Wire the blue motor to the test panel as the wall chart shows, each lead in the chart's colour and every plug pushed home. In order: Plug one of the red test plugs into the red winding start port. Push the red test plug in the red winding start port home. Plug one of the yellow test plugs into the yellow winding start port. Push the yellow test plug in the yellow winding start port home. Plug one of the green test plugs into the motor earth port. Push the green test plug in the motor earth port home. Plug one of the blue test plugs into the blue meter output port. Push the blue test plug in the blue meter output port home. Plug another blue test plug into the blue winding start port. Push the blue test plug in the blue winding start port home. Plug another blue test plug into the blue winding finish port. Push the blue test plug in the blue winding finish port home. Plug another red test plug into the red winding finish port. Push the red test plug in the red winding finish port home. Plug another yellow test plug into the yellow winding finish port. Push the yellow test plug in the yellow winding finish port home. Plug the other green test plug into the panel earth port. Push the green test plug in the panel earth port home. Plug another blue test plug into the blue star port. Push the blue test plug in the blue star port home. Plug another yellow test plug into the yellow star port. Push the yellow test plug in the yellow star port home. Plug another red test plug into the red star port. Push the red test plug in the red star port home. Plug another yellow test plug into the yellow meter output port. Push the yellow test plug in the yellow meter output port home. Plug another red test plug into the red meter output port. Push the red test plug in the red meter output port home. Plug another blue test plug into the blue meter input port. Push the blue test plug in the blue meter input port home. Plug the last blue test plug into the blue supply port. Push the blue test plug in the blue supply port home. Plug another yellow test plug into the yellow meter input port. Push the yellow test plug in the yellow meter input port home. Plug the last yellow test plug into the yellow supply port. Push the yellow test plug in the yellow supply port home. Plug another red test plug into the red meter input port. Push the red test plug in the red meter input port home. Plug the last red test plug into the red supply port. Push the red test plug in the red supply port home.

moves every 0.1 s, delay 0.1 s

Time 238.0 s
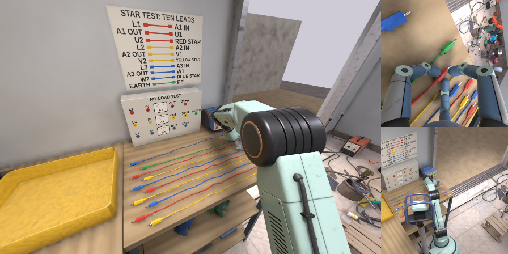C532 R571614395556579525571469437018t500483632i515509633m486509632e542537297 E476530

Rt500504501i496497500
Rt500505500i495497500m503497500
Rt500500499m499499500
Ri495498500
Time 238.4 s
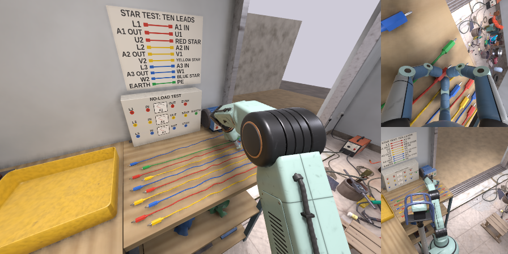C532 R571614395556579525571470437010t500487633i511506633m488508633e542537297 E476530

Rt500501499i499500499m500498499
Rt500504499i497499497m503497498
Rt500505498i496498496m505496497
R501500500
